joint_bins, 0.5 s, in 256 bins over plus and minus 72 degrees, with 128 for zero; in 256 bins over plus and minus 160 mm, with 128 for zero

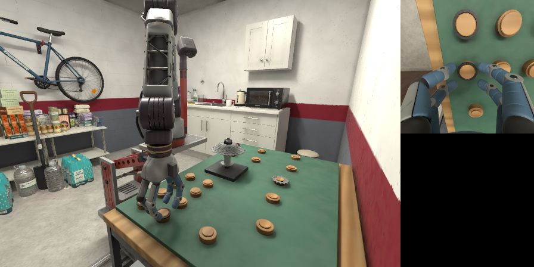R joints 46 36 109 0 34 -136, 659 -381 50, 0 0 -100, 0 100 0, 38, tips 19 -27 146, 18 27 146, -18 27 147, -18 -27 147. Torso joints 391. Camera 994 -657 359, -59 77 -24, 80 61 1

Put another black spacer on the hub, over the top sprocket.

128 131 128 128 125 128 79 128 128 128 128 128 128 128 127 128 128 128 128 128
